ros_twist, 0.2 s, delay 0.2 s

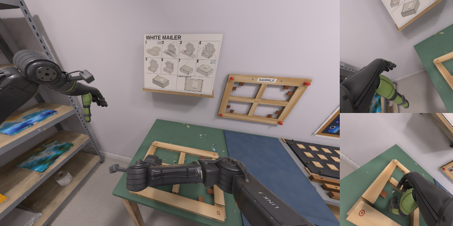R 415 113 54, 9 0 -100, 99 -14 9, 15, tips 18 26 106, 17 68 107, 6 44 74, -10 40 66, -22 39 59. L 502 332 336, 1 0 -100, -100 0 -1, 96, tips 15 12 123, 21 -106 124, 4 -106 125, -13 -107 122, -28 -104 102. Base. Camera 112 9 589, 84 4 -54, 5 -100 0

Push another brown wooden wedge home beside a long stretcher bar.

right_twist: {linear: {x: -0.044, y: -0.217, z: 0.002}, angular: {x: 0.01, y: 0.03, z: 0.64}}
right_gripper: {position: 0.015}
right_thumb: {thumb_x: 0.000, thumb_y: 0.000, thumb_z: 0.000}
right_index: {index_x: 0.000, index_y: 0.000, index_z: 0.000}
right_middle: {middle_x: 0.000, middle_y: 0.000, middle_z: 0.000}
right_ring: {ring_x: 0.000, ring_y: 0.000, ring_z: 0.000}
right_little: {little_x: 0.000, little_y: 0.000, little_z: 0.000}
left_twist: {linear: {x: 0.000, y: -0.002, z: 0.000}, angular: {x: 0.00, y: 0.00, z: 0.00}}
left_gripper: {position: 0.096}
left_thumb: {thumb_x: 0.000, thumb_y: 0.000, thumb_z: 0.000}
left_index: {index_x: 0.000, index_y: 0.000, index_z: 0.000}
left_middle: {middle_x: 0.000, middle_y: 0.000, middle_z: 0.000}
left_ring: {ring_x: 0.000, ring_y: 0.000, ring_z: 0.000}
left_little: {little_x: 0.000, little_y: 0.000, little_z: 0.000}
cmd_vel: {linear: {x: 0.000, y: 0.000}, angular: {z: 0.00}}
